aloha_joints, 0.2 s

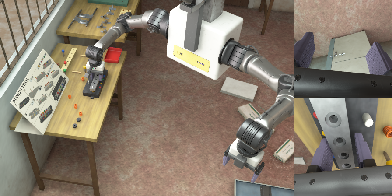R joints -37 54 24 121 -124 91 -17, 259 -500 56, -1 -1 -100, 49 -87 0, 41. L joints 123 53 -119 63 108 -98 6, 577 511 436, 0 0 -100, 0 100 0, 94. Torso joints 366. Base. Camera 1327 685 1428, -57 -44 -70, -62 78 2
[2.153, 0.925, -2.069, 1.100, 1.880, -1.710, 0.111, 1.00, -0.639, 0.941, 0.414, 2.118, -2.159, 1.584, -0.289, 0.44, 0.366, 0.000, 0.000, 0.000]

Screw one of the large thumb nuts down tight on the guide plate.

[2.153, 0.924, -2.068, 1.100, 1.880, -1.710, 0.112, 1.00, -0.648, 0.946, 0.439, 2.132, -2.143, 1.600, -0.285, 0.51, 0.366, 0.000, 0.000, 0.000]
